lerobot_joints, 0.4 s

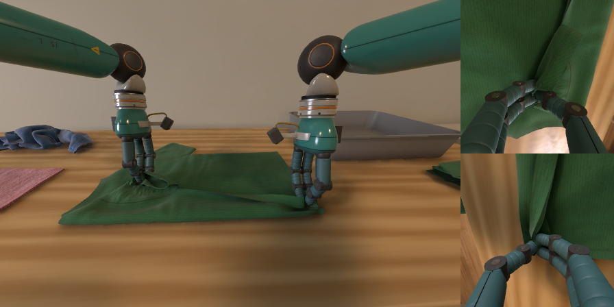R joints 82 53 -77 94 95 -85 57, 434 -171 33, -25 0 -97, 97 1 -25, 0, tips 0 -6 146, 12 6 146, -12 7 146. L joints 85 42 -77 65 -84 89 -141, 525 183 33, -25 0 -97, -97 1 25, 0, tips 0 4 146, 12 -7 147, -12 -8 147. Torso joints 467. Base. Head -3 27. Camera 199 -5 246, 89 -5 -45, -6 -100 0
{"right_j1.pos": 81.7, "right_j2.pos": 52.7, "right_j3.pos": -77.3, "right_j4.pos": 93.6, "right_j5.pos": 94.6, "right_j6.pos": -84.6, "right_j7.pos": 56.5, "right_grip.pos": 0, "right_thumb_x.pos": 0.0, "right_thumb_y.pos": -6.2, "right_thumb_z.pos": 145.7, "right_index_x.pos": 11.5, "right_index_y.pos": 5.8, "right_index_z.pos": 145.7, "right_middle_x.pos": -11.5, "right_middle_y.pos": 6.6, "right_middle_z.pos": 146.4, "left_j1.pos": 85.4, "left_j2.pos": 42.2, "left_j3.pos": -77.2, "left_j4.pos": 64.6, "left_j5.pos": -83.6, "left_j6.pos": 88.9, "left_j7.pos": -141.4, "left_grip.pos": 0, "left_thumb_x.pos": 0.0, "left_thumb_y.pos": 3.9, "left_thumb_z.pos": 146.1, "left_index_x.pos": 11.5, "left_index_y.pos": -7.4, "left_index_z.pos": 147.1, "left_middle_x.pos": -11.5, "left_middle_y.pos": -7.8, "left_middle_z.pos": 147.3, "t1.pos": 466.7, "forward.pos": 0.0, "left.pos": 0.0, "turn_left.pos": 0.0, "pan.pos": -3.4, "tilt.pos": 26.6}

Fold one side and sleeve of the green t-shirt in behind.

{"right_j1.pos": 81.7, "right_j2.pos": 52.7, "right_j3.pos": -77.3, "right_j4.pos": 93.5, "right_j5.pos": 94.7, "right_j6.pos": -84.6, "right_j7.pos": 56.4, "right_grip.pos": 0, "right_thumb_x.pos": 0.0, "right_thumb_y.pos": 21.6, "right_thumb_z.pos": 127.8, "right_index_x.pos": 11.5, "right_index_y.pos": -13.9, "right_index_z.pos": 135.6, "right_middle_x.pos": -11.5, "right_middle_y.pos": -14.8, "right_middle_z.pos": 135.0, "left_j1.pos": 85.4, "left_j2.pos": 41.7, "left_j3.pos": -77.3, "left_j4.pos": 63.5, "left_j5.pos": -83.5, "left_j6.pos": 89.3, "left_j7.pos": -142.1, "left_grip.pos": 0, "left_thumb_x.pos": 0.0, "left_thumb_y.pos": -25.3, "left_thumb_z.pos": 126.8, "left_index_x.pos": 11.5, "left_index_y.pos": 15.8, "left_index_z.pos": 134.6, "left_middle_x.pos": -11.5, "left_middle_y.pos": 16.1, "left_middle_z.pos": 134.6, "t1.pos": 466.6, "forward.pos": 0.1, "left.pos": 0.0, "turn_left.pos": 0.0, "pan.pos": -3.4, "tilt.pos": 26.6}
